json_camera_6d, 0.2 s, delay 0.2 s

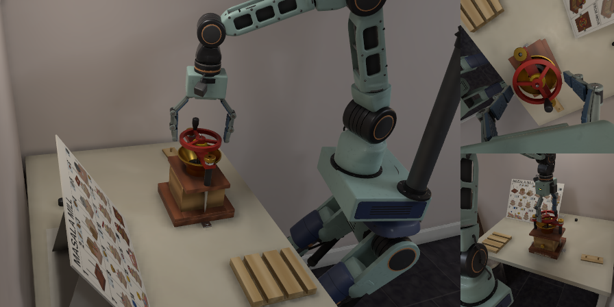R -76 -42 1200, -12 86 50, -98 -3 -18, 121. Camera 783, 11 -86 -50
{"arm": {"position": [-0.076, -0.042, 1.200], "rotation": [0.139, 0.510, -0.849, -0.984, -0.029, -0.179], "gripper": 0.121}}

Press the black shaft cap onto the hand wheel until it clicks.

{"arm": {"position": [-0.077, -0.086, 1.175], "rotation": [0.114, 0.506, -0.855, -0.987, -0.044, -0.158], "gripper": 0.121}}
